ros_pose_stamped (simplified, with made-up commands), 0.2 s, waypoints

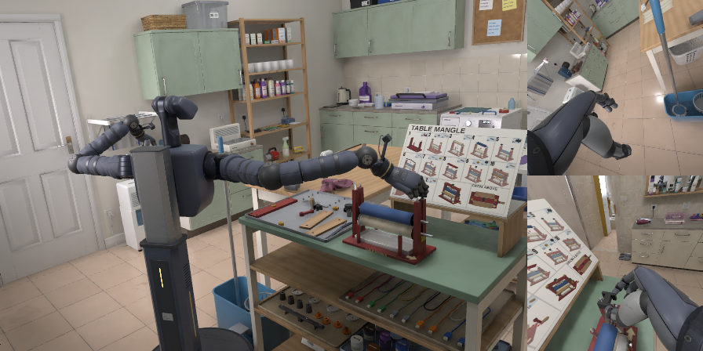R -32 -940 238, 57 -33 -75, -50 -87 0, 14, tips 15 27 124, 15 67 125, 7 45 63, -10 43 56, -22 41 51. L 410 345 270, 0 1 -100, -100 0 0, 75, tips 15 -2 125, 24 -92 125, 6 -92 126, -10 -40 66, -21 -40 59. Base. Camera -1457 -895 701, 91 31 -26, 30 -95 -8
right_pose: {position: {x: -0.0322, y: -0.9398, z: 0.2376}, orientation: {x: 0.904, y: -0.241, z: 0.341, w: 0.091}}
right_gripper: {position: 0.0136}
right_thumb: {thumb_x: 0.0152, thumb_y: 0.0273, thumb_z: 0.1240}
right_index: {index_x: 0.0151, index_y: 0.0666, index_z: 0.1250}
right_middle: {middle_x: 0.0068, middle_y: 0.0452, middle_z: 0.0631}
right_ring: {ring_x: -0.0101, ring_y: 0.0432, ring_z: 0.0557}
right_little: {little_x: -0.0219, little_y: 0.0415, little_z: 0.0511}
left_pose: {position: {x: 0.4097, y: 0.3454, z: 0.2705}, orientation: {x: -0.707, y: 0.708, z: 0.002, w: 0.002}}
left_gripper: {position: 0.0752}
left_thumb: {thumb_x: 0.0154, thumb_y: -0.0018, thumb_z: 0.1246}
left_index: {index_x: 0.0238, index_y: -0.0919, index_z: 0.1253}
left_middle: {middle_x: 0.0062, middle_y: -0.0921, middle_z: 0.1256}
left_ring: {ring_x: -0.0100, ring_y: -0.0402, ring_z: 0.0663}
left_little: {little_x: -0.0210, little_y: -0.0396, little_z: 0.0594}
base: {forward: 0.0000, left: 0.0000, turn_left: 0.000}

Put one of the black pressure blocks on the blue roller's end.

right_pose: {position: {x: -0.0319, y: -0.9387, z: 0.2384}, orientation: {x: 0.905, y: -0.242, z: 0.338, w: 0.090}}
right_gripper: {position: 0.0000}
right_thumb: {thumb_x: 0.0161, thumb_y: 0.0445, thumb_z: 0.1192}
right_index: {index_x: 0.0173, index_y: 0.0515, index_z: 0.1203}
right_ring: {ring_x: -0.0102, ring_y: 0.0435, ring_z: 0.0555}
right_little: {little_x: -0.0213, little_y: 0.0408, little_z: 0.0513}
left_pose: {position: {x: 0.4091, y: 0.3451, z: 0.2699}, orientation: {x: -0.706, y: 0.708, z: 0.001, w: 0.001}}
left_gripper: {position: 0.0754}
left_thumb: {thumb_x: 0.0154, thumb_y: -0.0017, thumb_z: 0.1246}
left_index: {index_x: 0.0238, index_y: -0.0919, index_z: 0.1252}
left_middle: {middle_x: 0.0062, middle_y: -0.0922, middle_z: 0.1256}
left_ring: {ring_x: -0.0100, ring_y: -0.0395, ring_z: 0.0669}
left_little: {little_x: -0.0214, little_y: -0.0395, little_z: 0.0587}
